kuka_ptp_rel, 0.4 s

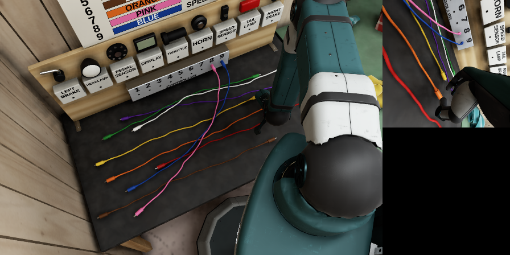R joints 74 88 103 -57 -41, 170 -435 28, -31 -35 -88, 73 -68 1, 12, tips 18 28 106, 17 67 108, 6 43 74. Torso joints 935. Base. Camera 188 181 990, 21 -39 -90, -92 -39 -4

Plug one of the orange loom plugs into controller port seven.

PTP_REL {A1 -0.60, A2 3.89, A3 -5.09, A4 1.43, A5 -0.17}
GRIP(12.3)
